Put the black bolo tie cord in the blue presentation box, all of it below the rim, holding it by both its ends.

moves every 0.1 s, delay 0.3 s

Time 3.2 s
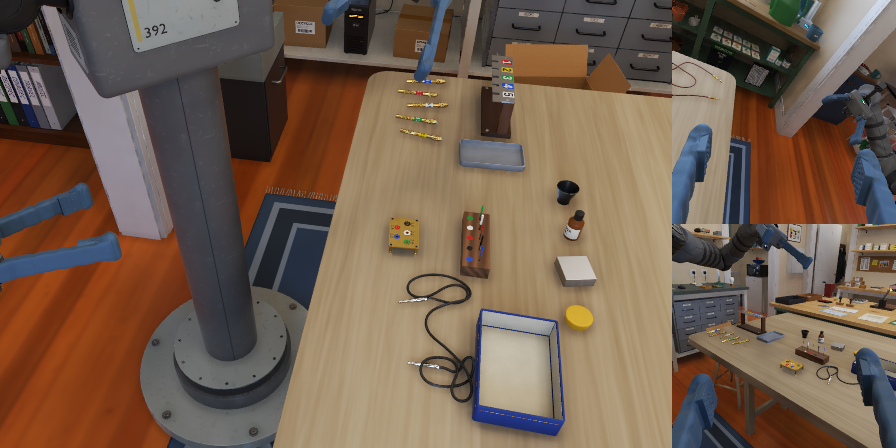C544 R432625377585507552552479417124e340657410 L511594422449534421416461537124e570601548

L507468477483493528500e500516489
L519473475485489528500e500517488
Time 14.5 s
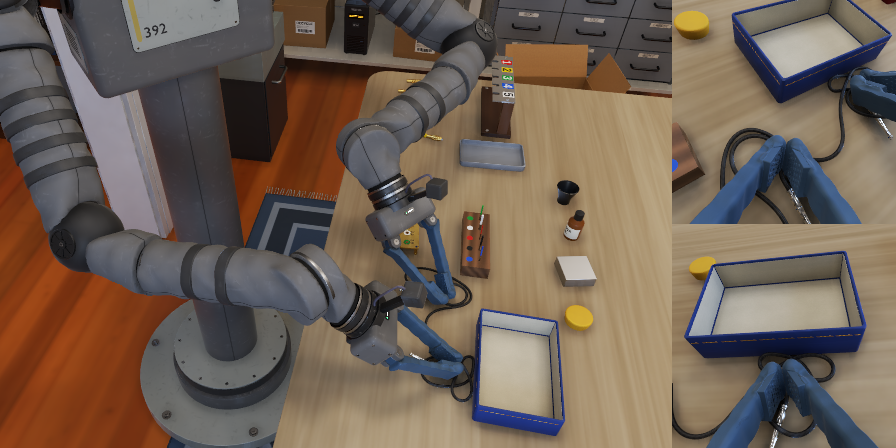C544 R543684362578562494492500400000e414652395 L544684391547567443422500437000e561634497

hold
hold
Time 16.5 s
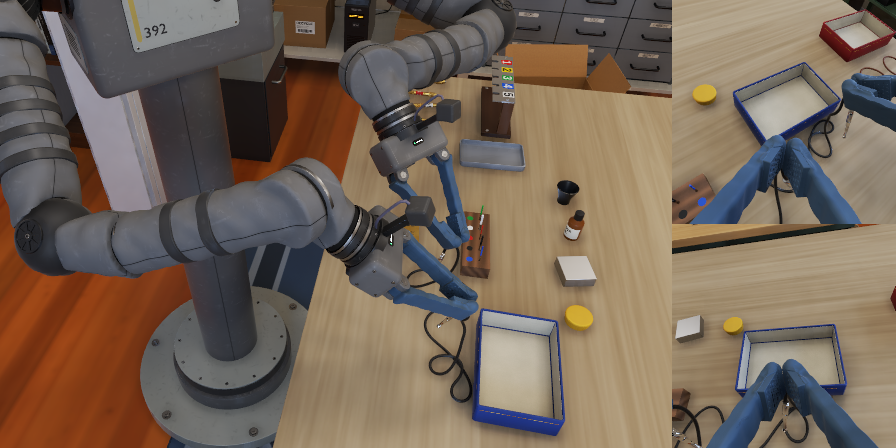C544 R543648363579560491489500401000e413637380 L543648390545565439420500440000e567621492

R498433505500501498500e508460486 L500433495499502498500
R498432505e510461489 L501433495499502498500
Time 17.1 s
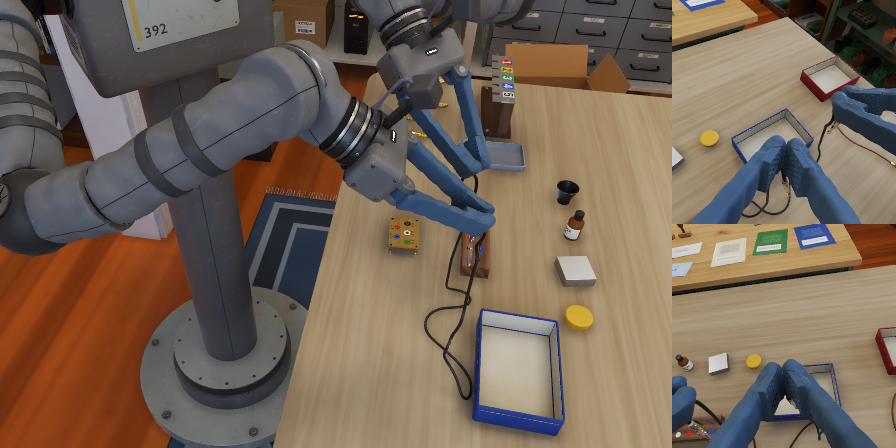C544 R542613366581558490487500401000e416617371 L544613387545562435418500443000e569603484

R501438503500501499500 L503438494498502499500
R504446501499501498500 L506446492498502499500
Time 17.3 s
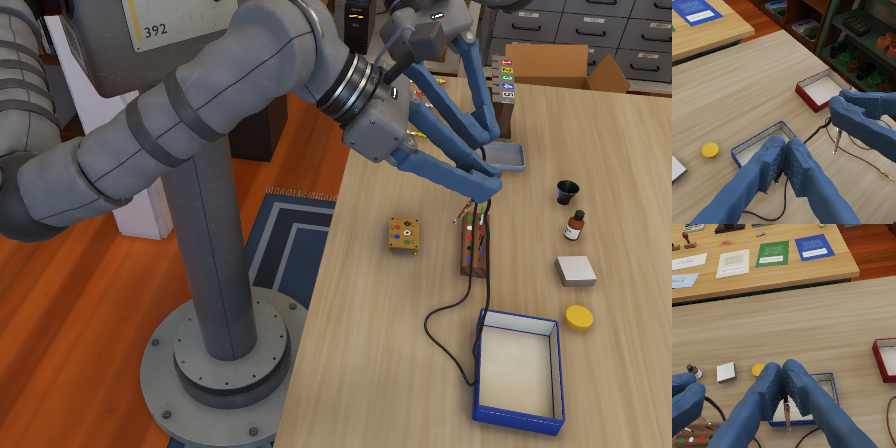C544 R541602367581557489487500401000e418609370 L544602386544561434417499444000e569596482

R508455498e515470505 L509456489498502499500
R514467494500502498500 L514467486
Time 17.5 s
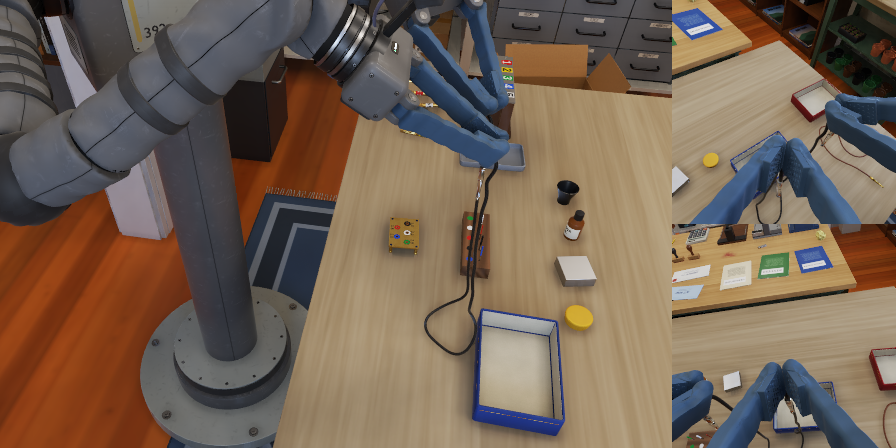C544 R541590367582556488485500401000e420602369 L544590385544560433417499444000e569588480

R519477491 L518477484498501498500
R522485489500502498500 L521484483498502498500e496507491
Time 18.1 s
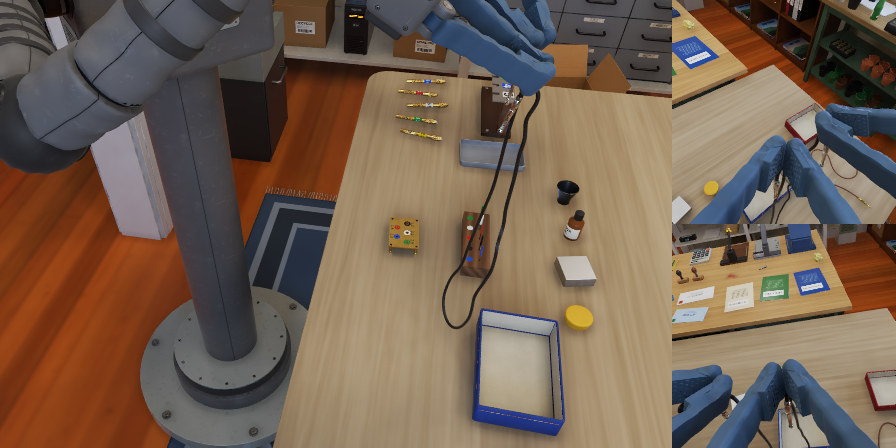C544 R547571365583554486483500401000e428587372 L550571378543558431415500447000e567580476

R523489488500502498500 L522490482498502499500
R521490489 L520491484
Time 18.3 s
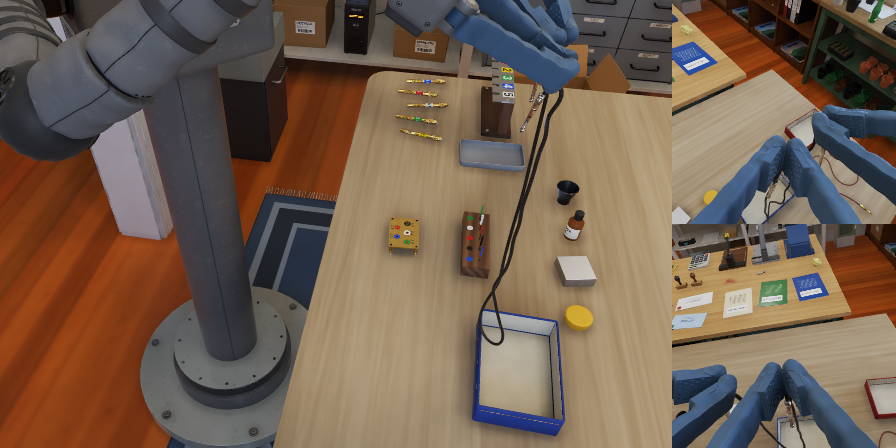C544 R551569363583554486483500401000e430584373 L554569375543557430415500447000e566582474

R517491491 L517492486498501499500
R513494493499501499500 L512494490
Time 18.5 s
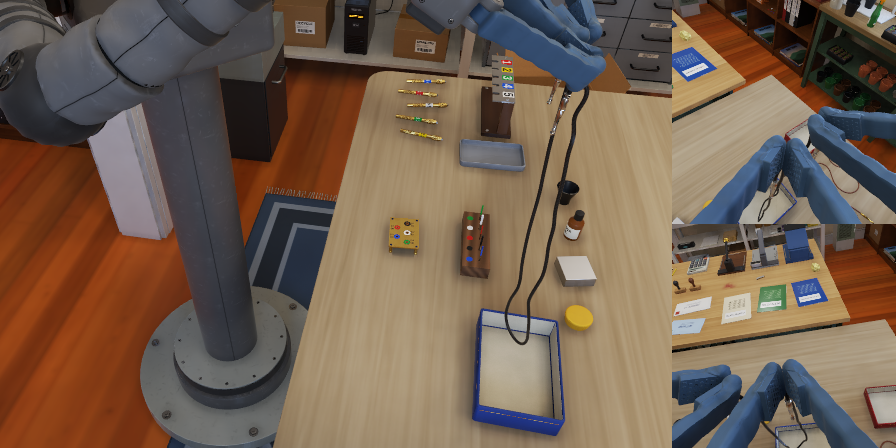C544 R555567361584553485483500402000e433581375 L557567372543556429415500448000e565582473

R509496495 L508496493
R505498497 L504498496499500499500
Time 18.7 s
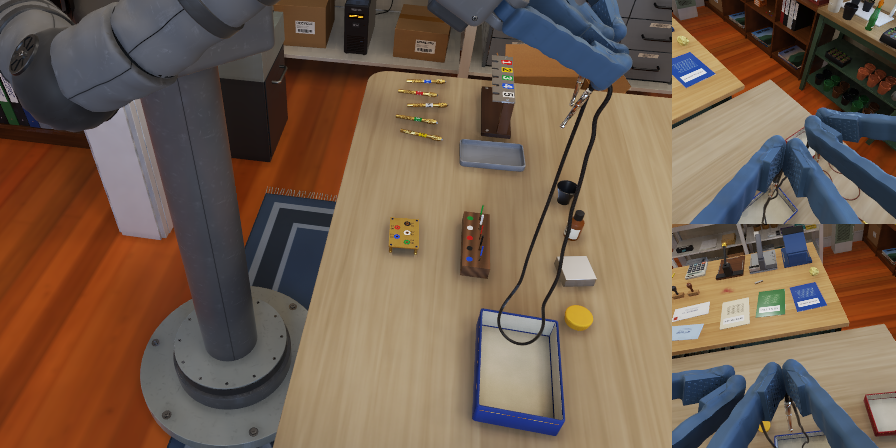C544 R559565359584552485482500402000e436578378 L561565369542556428414499449000e565583472

L502499498
hold
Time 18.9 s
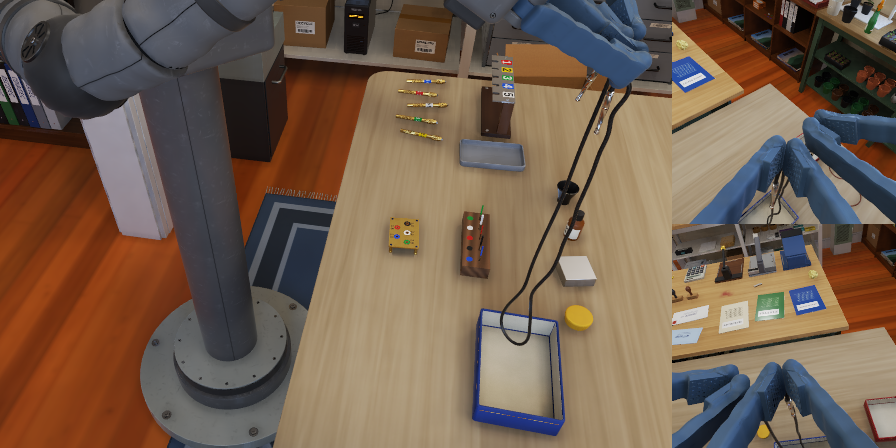C544 R562564357584552484481501402000e439576380 L564564367542555428414499449000e564583471

hold
hold
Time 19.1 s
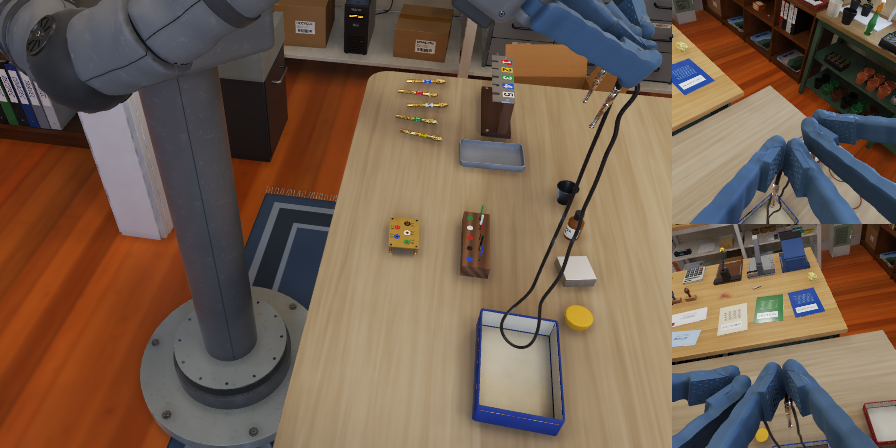C544 R563564356584552484481500402000e439576380 L564564366542555428414499449000e564583471

hold
hold
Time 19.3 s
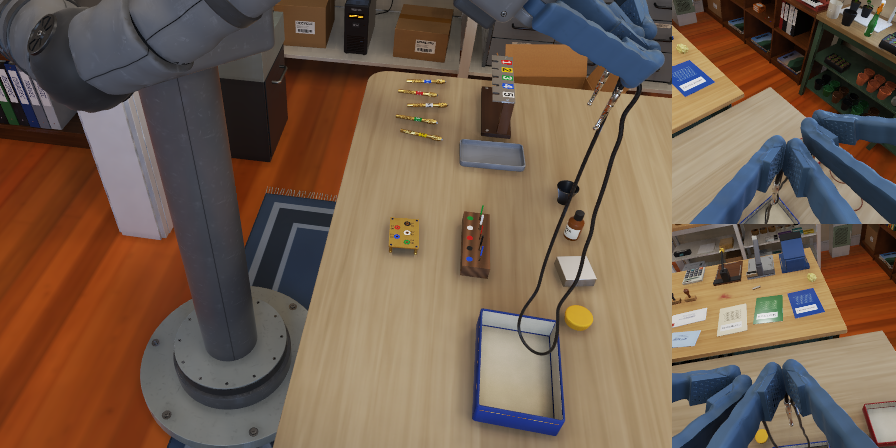C544 R563563356584552484481500402000e440576381 L565564366542554428414500449000e564583471

hold
hold
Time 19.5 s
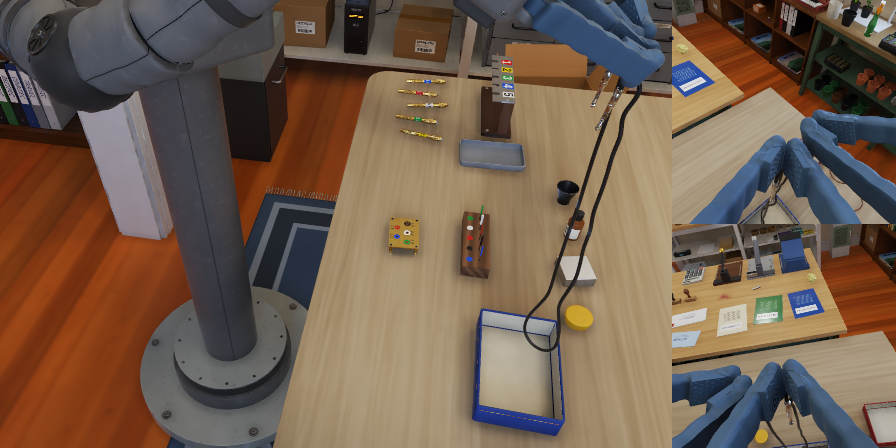C544 R563564356584551483481500402000e440576381 L565564366543554427414500449000e564583471

hold
hold
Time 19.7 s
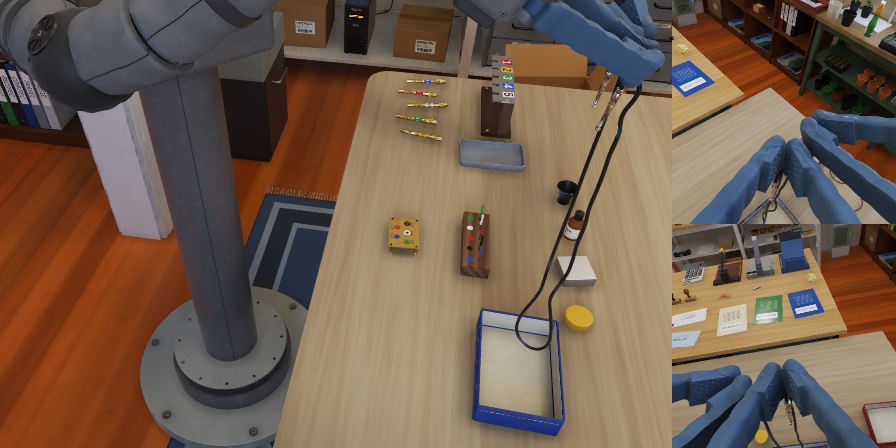C544 R563564356584551483481500402000e440576380 L565564366543554427414500449000e564583471

hold
hold
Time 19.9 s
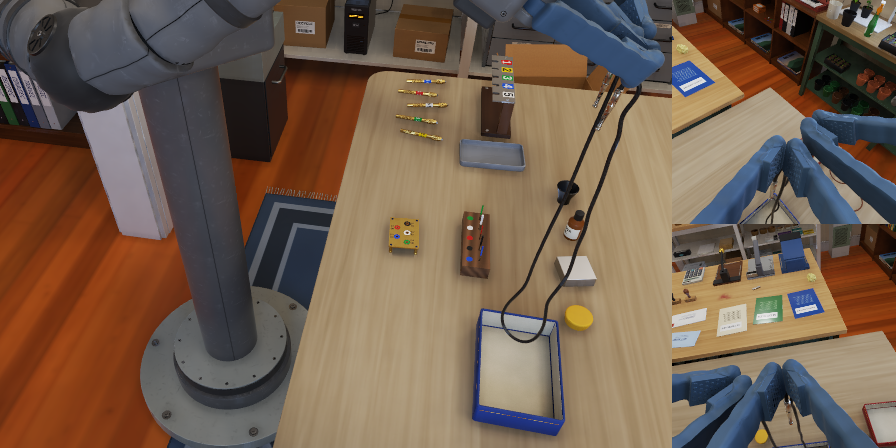C544 R563564356584551483481500402000e440576380 L565564366543554427414500449000e564583471

hold
hold
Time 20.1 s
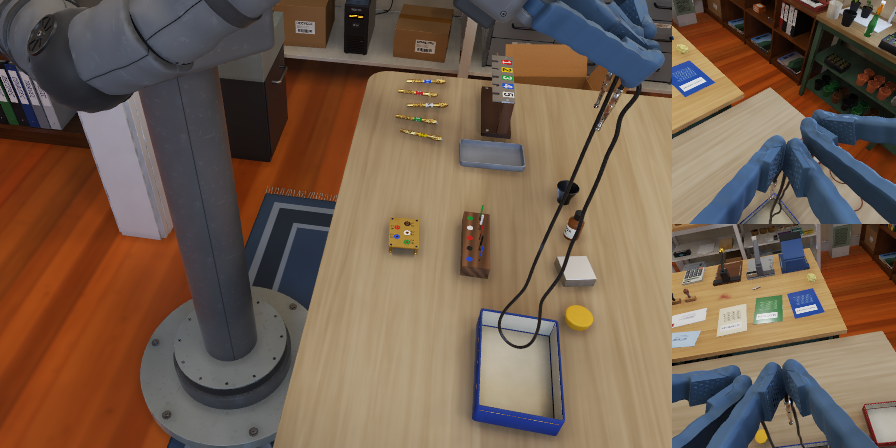C544 R563564356584551483481500402000e440576380 L565564366543554427414500449000e564583471

hold
hold
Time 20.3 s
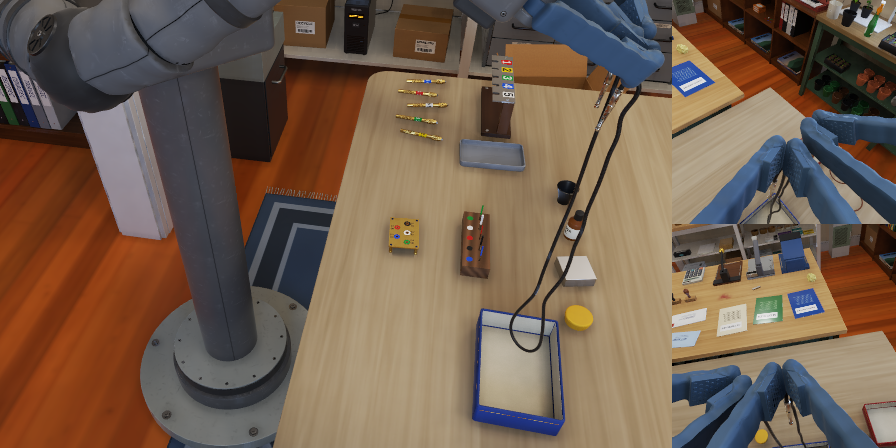C544 R563564356584551483481500402000e440576380 L565564366543554427414500449000e564583471

hold
hold
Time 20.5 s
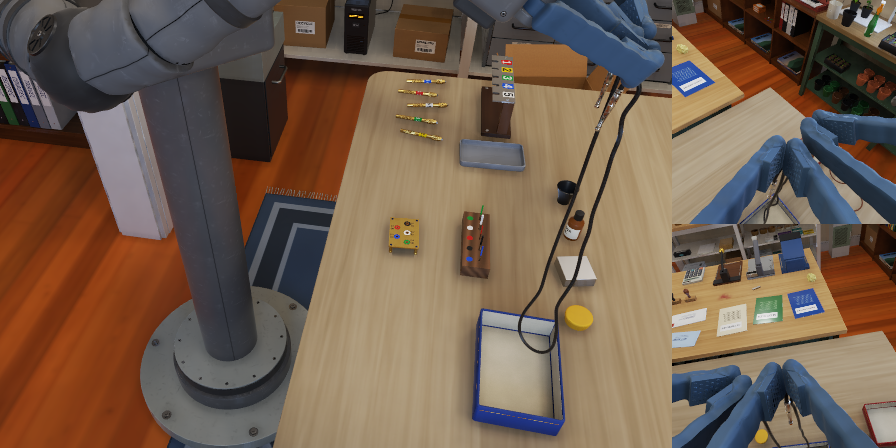C544 R563564356584551483481500402000e440576380 L565564366543554427414500449000e564583471

hold
hold
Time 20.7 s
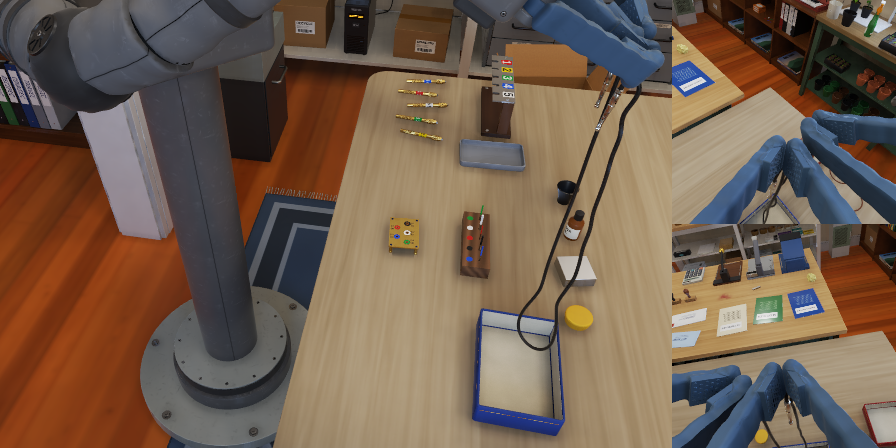C544 R563564356584551483481500402000e440576380 L565564366543554427414500449000e564583471

hold
hold
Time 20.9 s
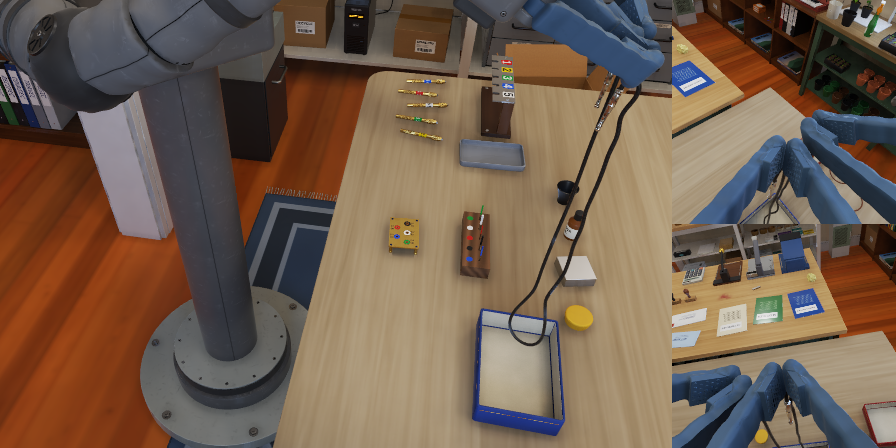C544 R563564356584551483481500402000e440576380 L565564366543554427414500449000e564583471

hold
hold
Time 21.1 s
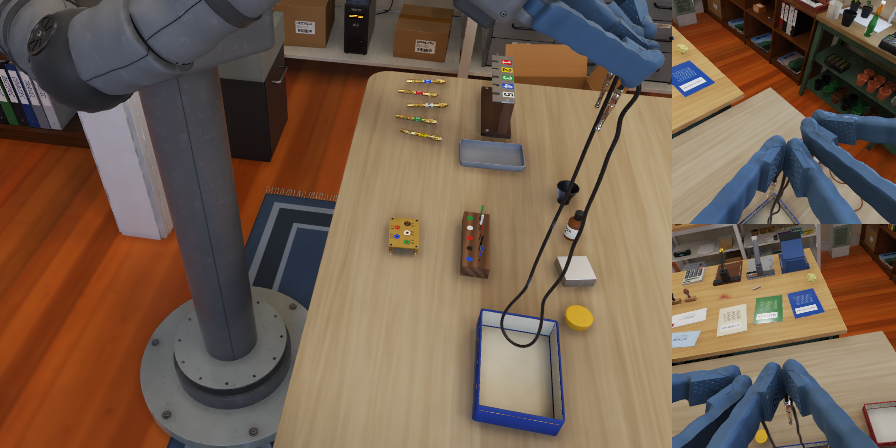C544 R563564356584551483481500402000e440576380 L565564366543554427414500449000e564583471

hold
hold
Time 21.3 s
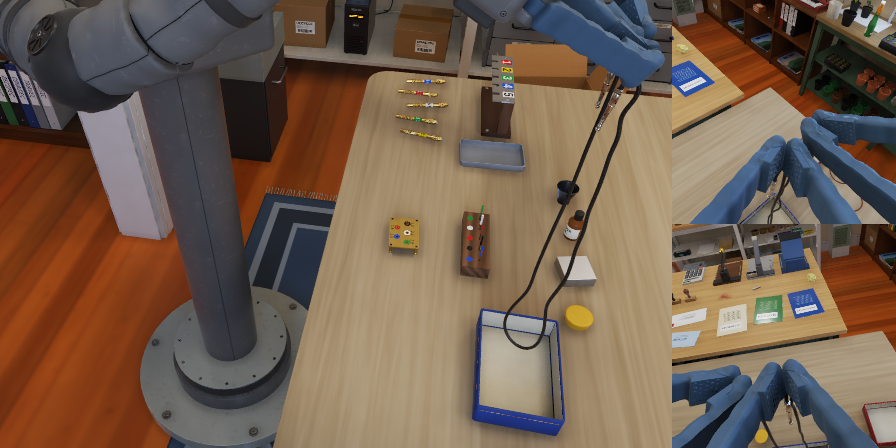C544 R563564356584551483481500402000e440576380 L565564366543554427414500449000e564583471

hold
hold
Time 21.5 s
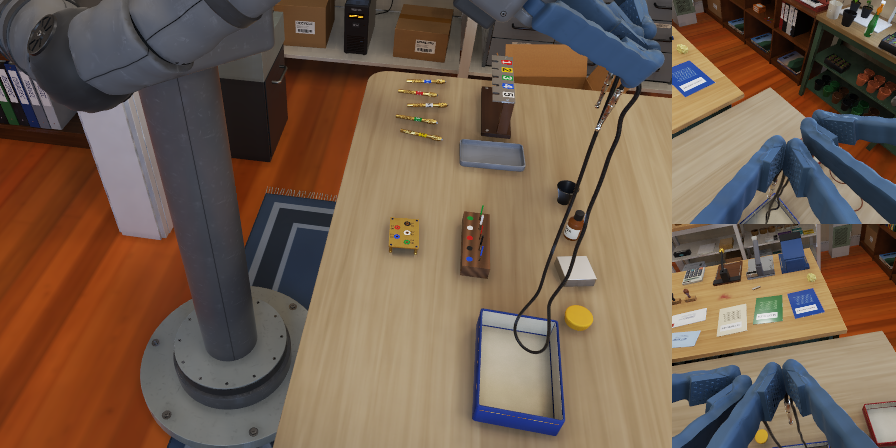C544 R563564356584551483481500402000e440576380 L565564366543554427414500449000e564583471

hold
hold
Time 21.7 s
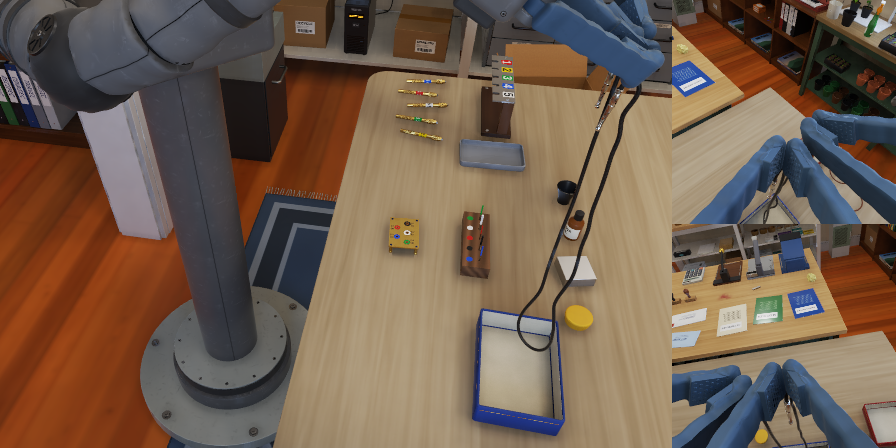C544 R563564356584551483481500402000e440576380 L565564366543554427414500449000e564583471

hold
R500506500 L500506500
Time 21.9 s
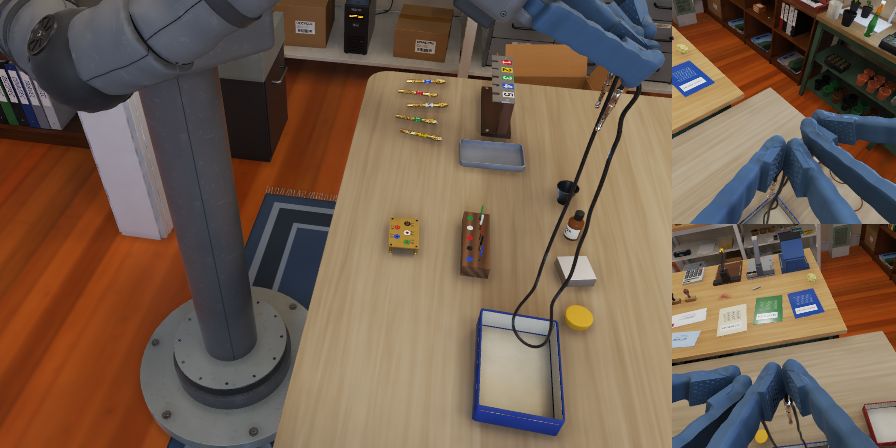C544 R563564356584551483481500402000e440576380 L565564366543554427414500449000e564583471

R500514500 L500514500501500501500
R500527499500500501500 L500527500
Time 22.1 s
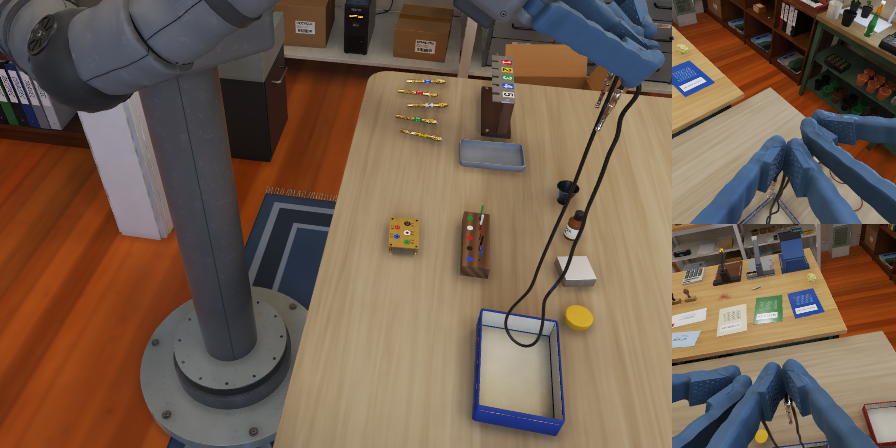C544 R563564356584551483481500402000e440576380 L565564366543554427414500449000e564583471

R500538499 L501538500502500501500
R500546500501500502500 L501547500502500501500
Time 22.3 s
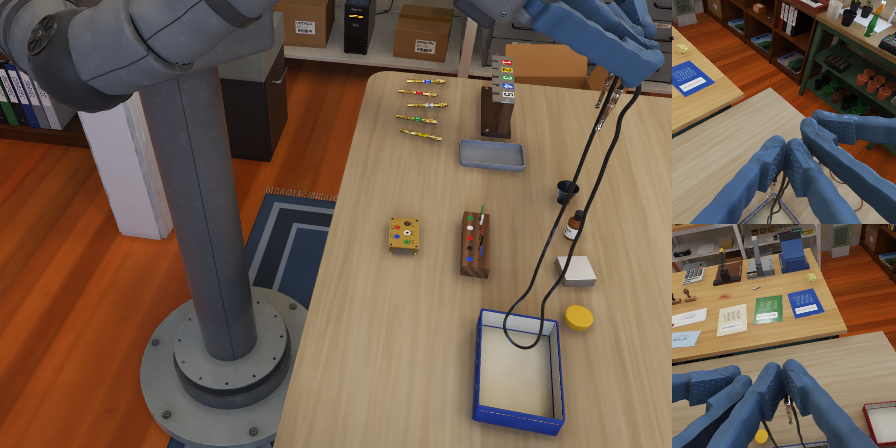C544 R563564357584551483481500402000e439576380 L564564366543554427414500449000e564583471

R500552500501500502500 L501551500502500501500
R501554500 L500553500502501501500
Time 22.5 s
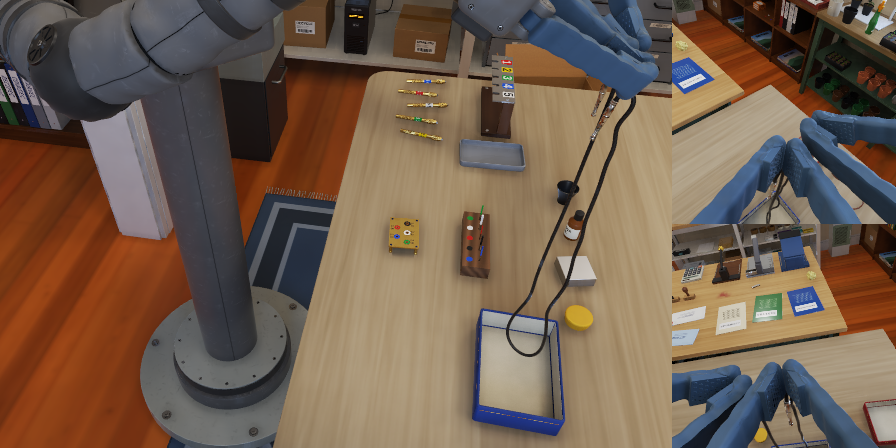C544 R563568356584552483481500402000e439579379 L564568366542555428414499449000e564585471

R501554500501500502500e495537498 L500554500503500501500e502532510
R500554500 L500554500503500502500
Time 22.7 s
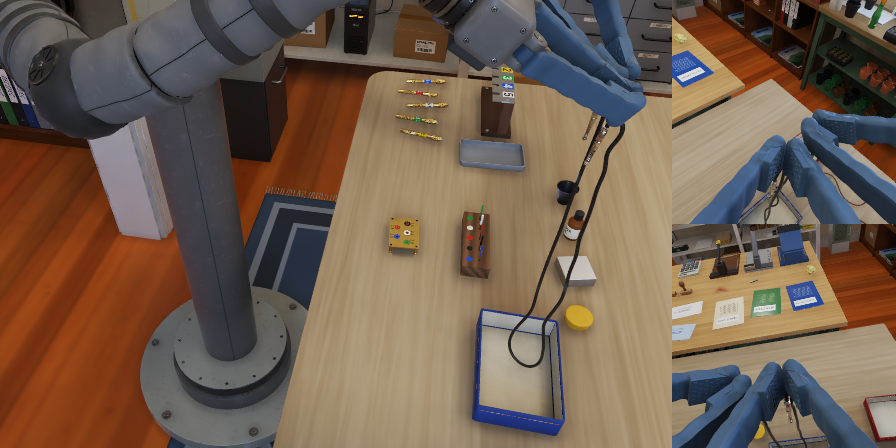C544 R563575356584552483481500402000e438584378 L565575366542556429414500449000e565589473

R500553500500500502500 L499554499
R500554500500500502500 L500553500502500502500
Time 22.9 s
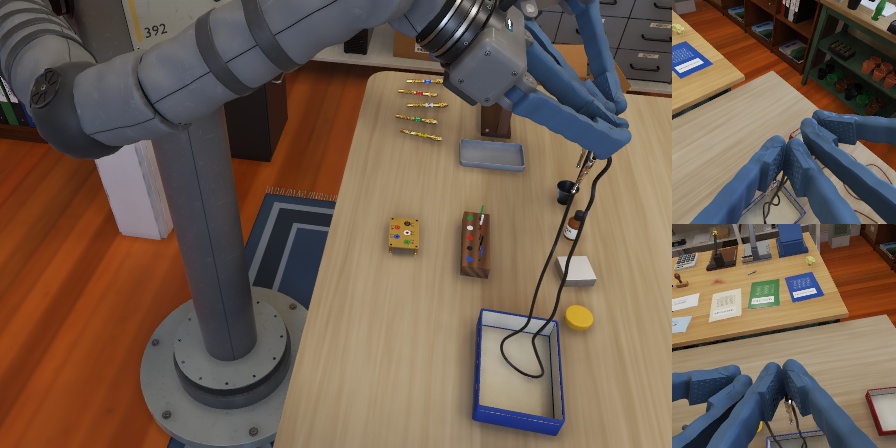C544 R563584356583553484481500402000e436590377 L565584366541557429414500449000e566595475

R501554501500500502500 L500554500502500501500
R500554501501500502500 L501554500503500501500
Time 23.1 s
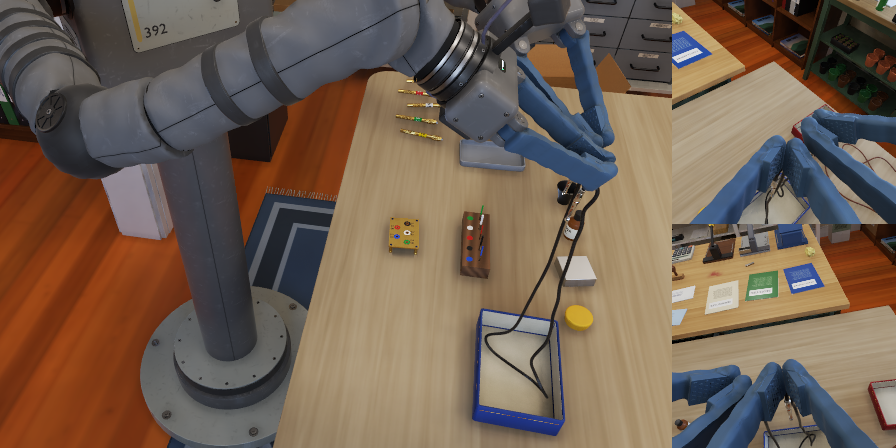C544 R563594356582554484481500402000e436596377 L565594366541559430414500449000e566600477

R500553500501500502500 L500554500
R500554500500500502500 L500553500502500501500
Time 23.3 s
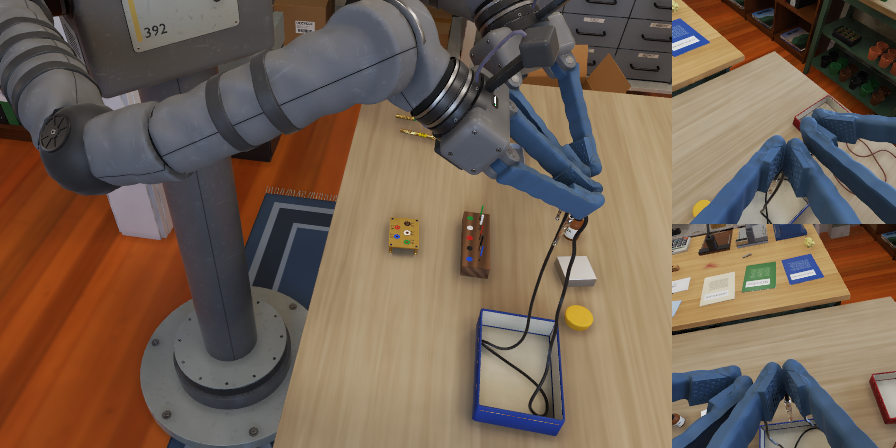C544 R563603356582555484480500402000e435602377 L565603366540560431414499449000e566605478

R500554500500500502500e497530508 L500553500
R500554500e497530510 L500551500501500501500
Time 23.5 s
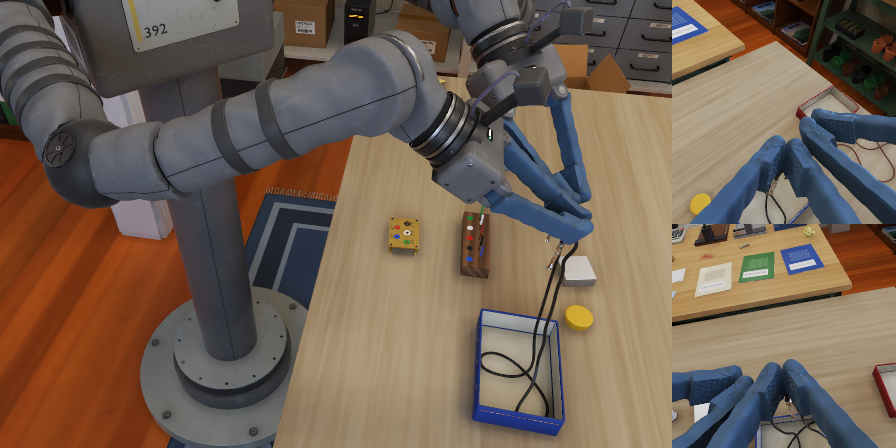C544 R564612356581556484480500402000e434607378 L565612366540561432414500449000e566609480

R500553500e497529510 L500551500
R500553500500500501500e497527510 L500551501
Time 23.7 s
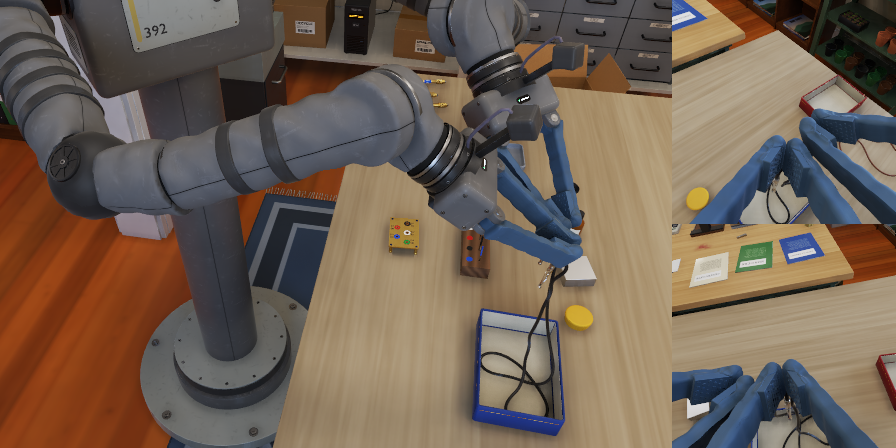C544 R563621356580557484481500402000e433611379 L565621366540562432414500449000e566613482

R500553500500500502500e498525511 L500551501
R499553501 L500550501
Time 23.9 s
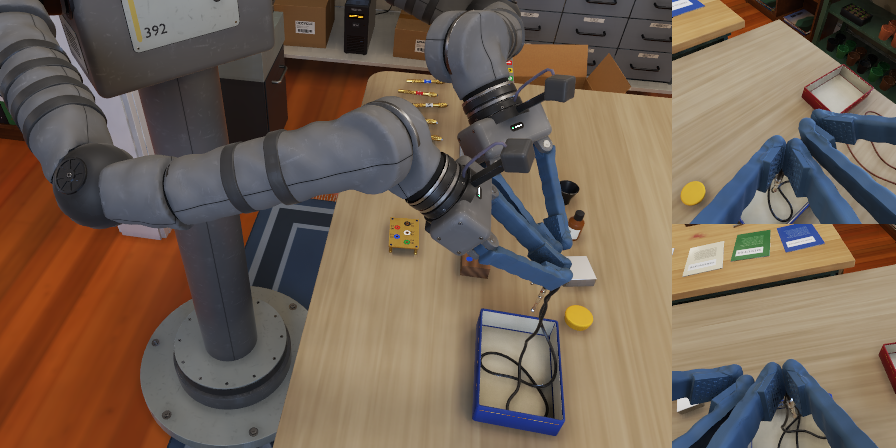C544 R563631356580558484481500402000e432617380 L565630366540563433414500449000e565617484

R499552501 L499550501
R499549500500500501500 L499547502
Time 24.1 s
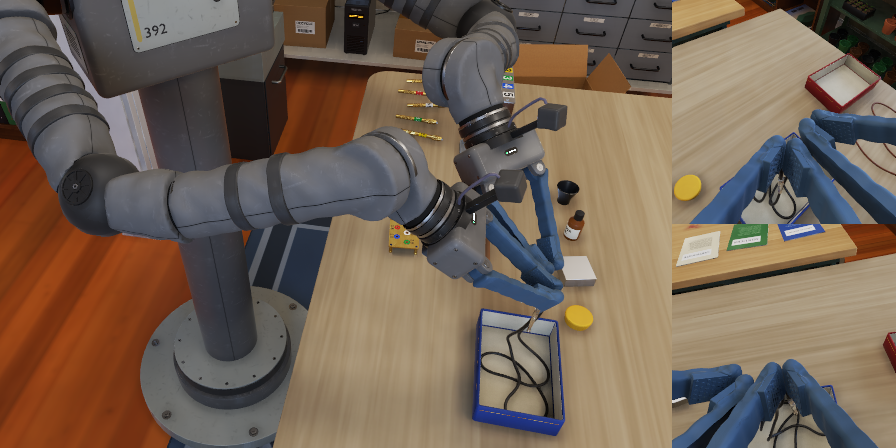C544 R563640356580558484481500402000e432622382 L565639365539563433414500449000e564621486

R500544499 L498542502
R501537498 L499536502
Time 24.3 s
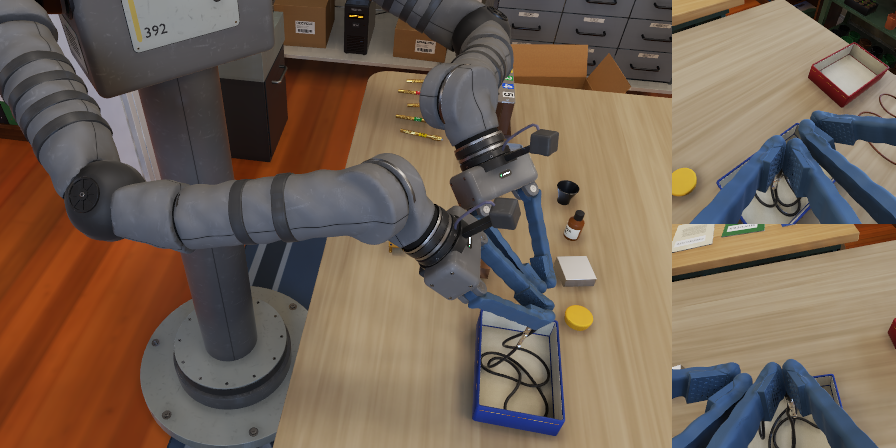C544 R564649356579559484481500402000e432626384 L565648366539563433414500449000e563625487

R502531496 L501531500
R505523492 L505525496
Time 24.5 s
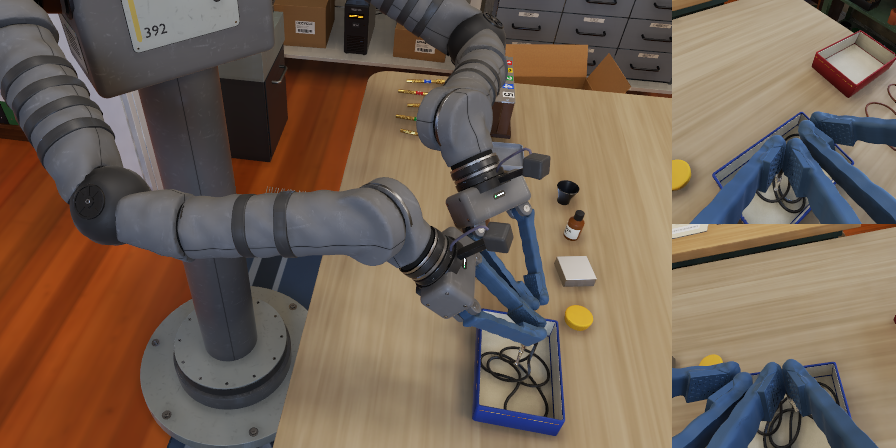C544 R563658356579560484481500402000e431629386 L565656366539563433414500449000e562629489

R507517488 L508521491
R509513486 L510517488
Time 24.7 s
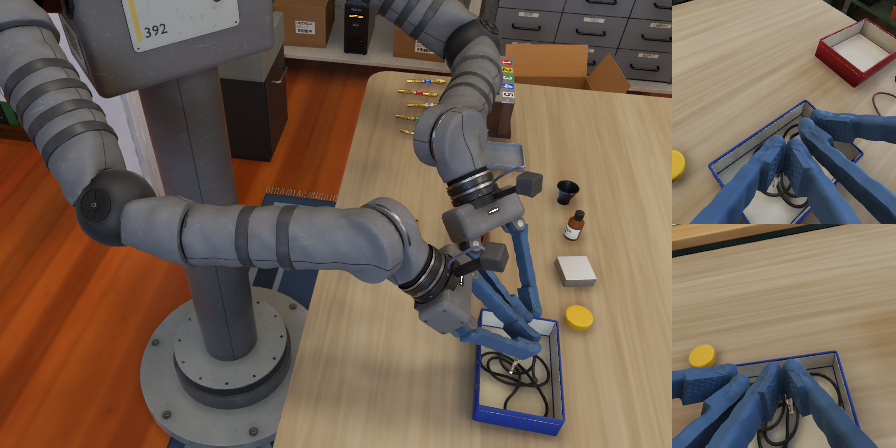C544 R563665356578560485481500402000e432632388 L565663366539563433414500449000e561631490

R510511485 L511515486
R509512486 L510514487
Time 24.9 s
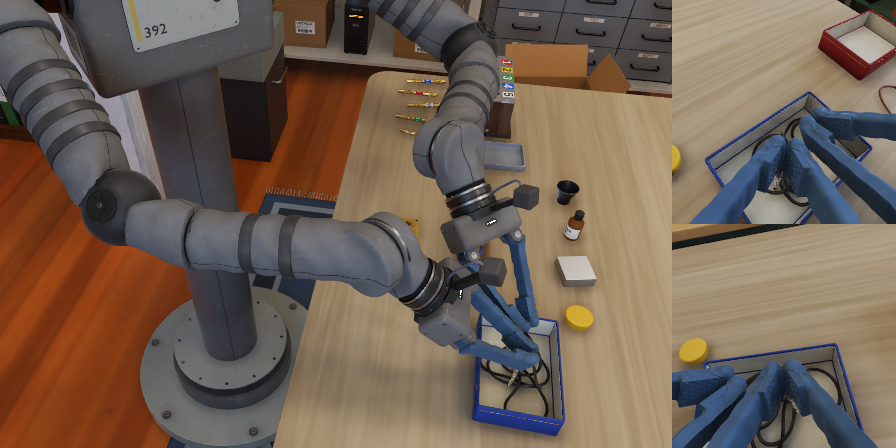C544 R564669355578560485481500402000e433633389 L565668366539563433414500449000e560633490

R508511488 L508514489
R505511492 L506511493
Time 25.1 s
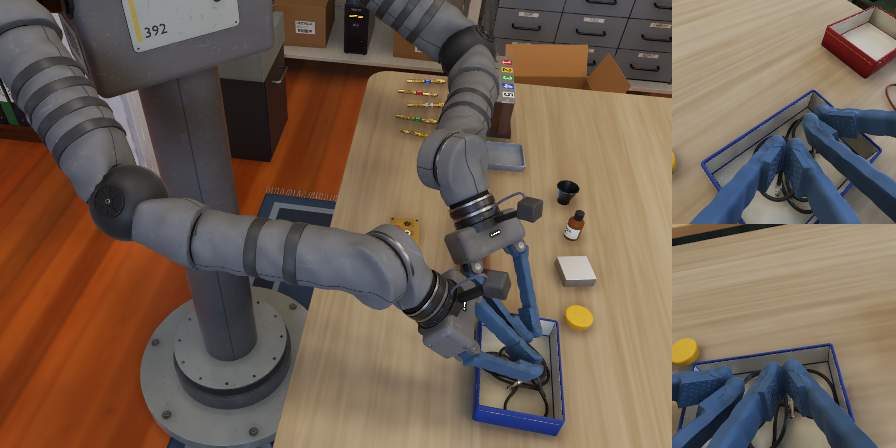C544 R566671353578560485481500402000e436631391 L567671364539563433414500449000e559633489

R503508495 L504508495
hold
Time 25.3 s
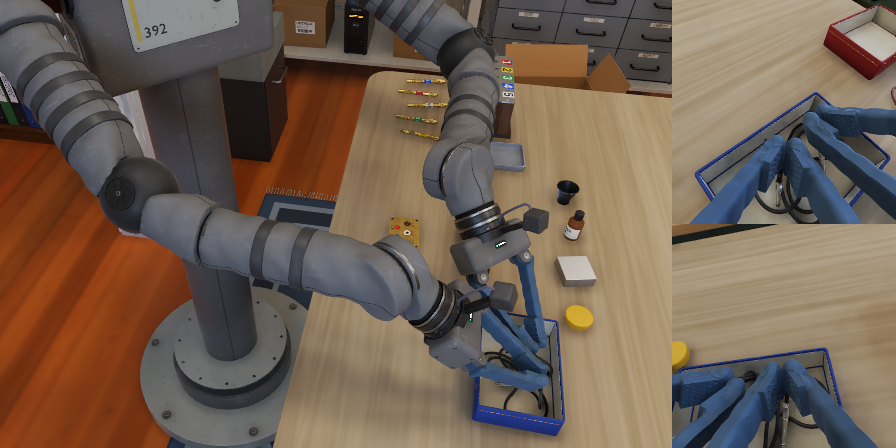C544 R567673350579560485481500402000e439629392 L569673361539563433414500449000e558634487

hold
hold
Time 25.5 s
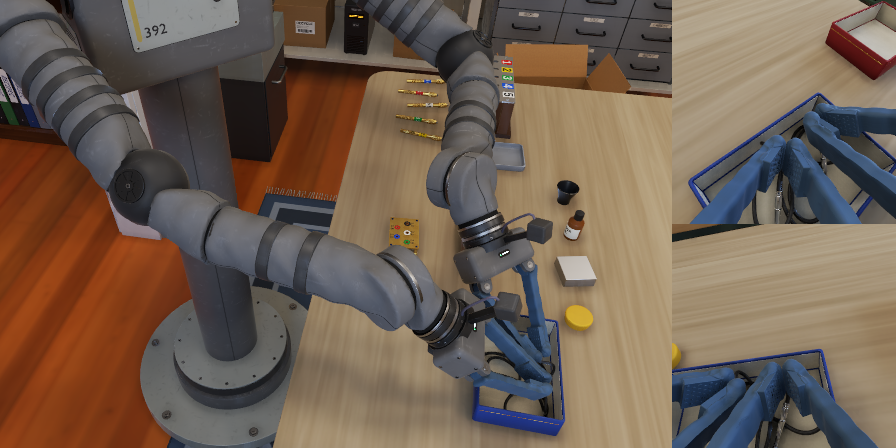C544 R568676349578560485481500402000e442628394 L570676360539563433414500449000e558634486

hold
hold
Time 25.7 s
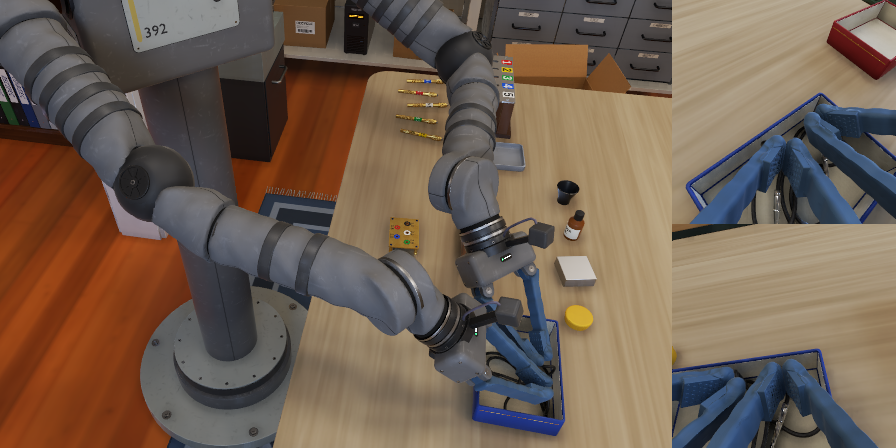C544 R569676348579560485481500402000e443627394 L570676359539563433414500449000e557634486

hold
hold
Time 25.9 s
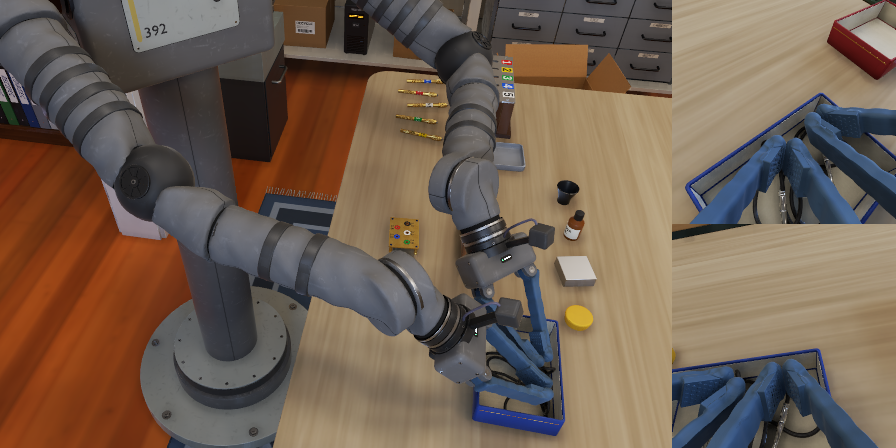C544 R569677348578560484481500402000e443627394 L570677359539563433414500449000e557634486

hold
hold
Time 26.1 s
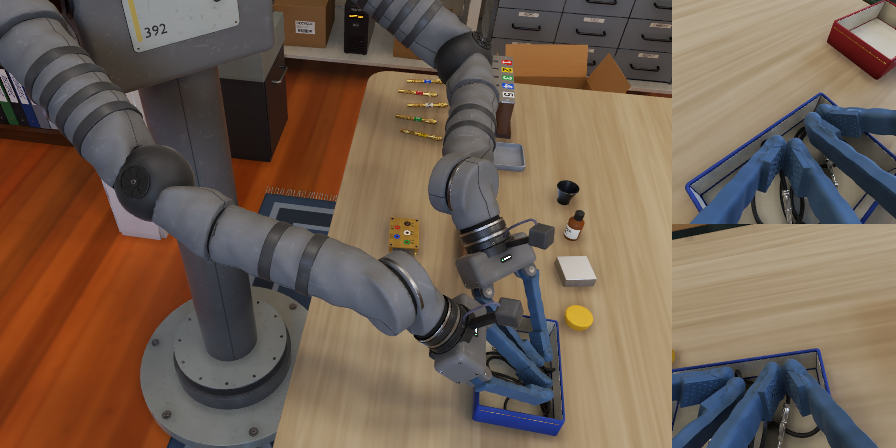C544 R569677348578560484481500402000e443627394 L570677359539563433414500449000e557634486

hold
hold
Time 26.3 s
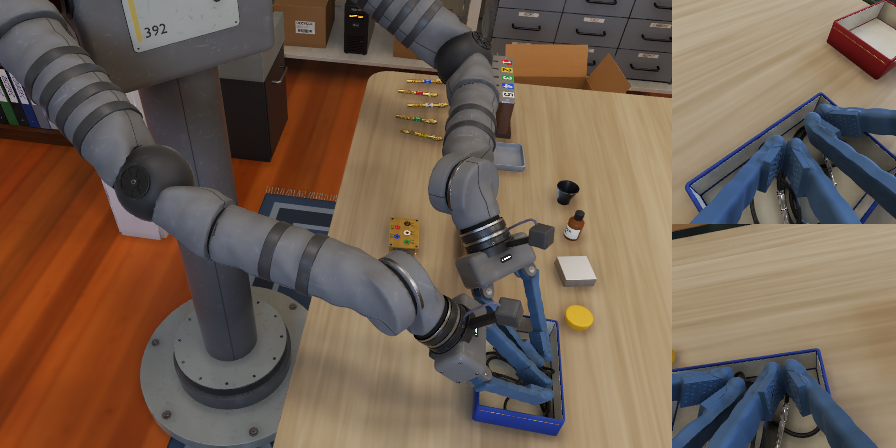C544 R569677348578560484481500402000e443627394 L570677359539563433414500449000e557634486

hold
hold
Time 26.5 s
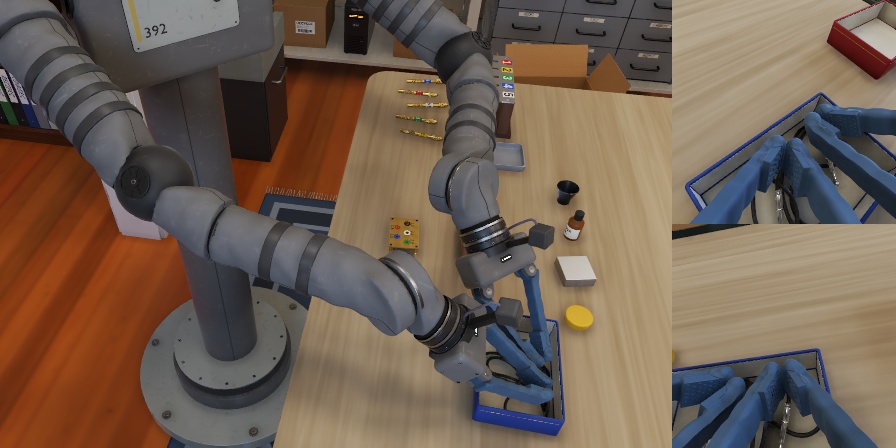C544 R569677348578560484481500402000e443627394 L570677359539563433414500449000e557634486

hold
hold
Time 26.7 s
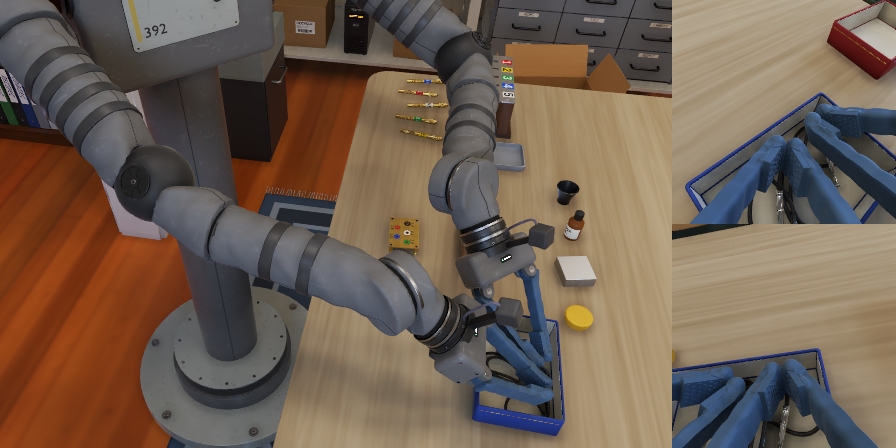C544 R569677348578560484481500402000e443627394 L570677359539563433414500449000e557634486

hold
hold
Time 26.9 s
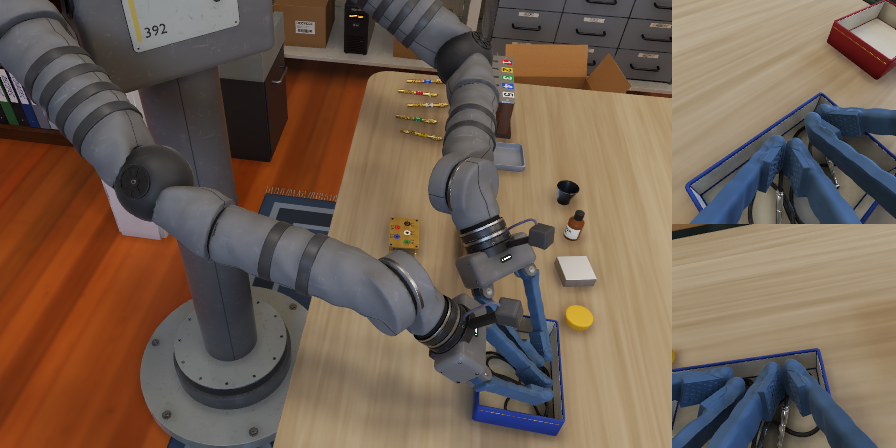C544 R569677348578560484481500402000e443627394 L570677359539563433414500449000e557634486

hold
hold
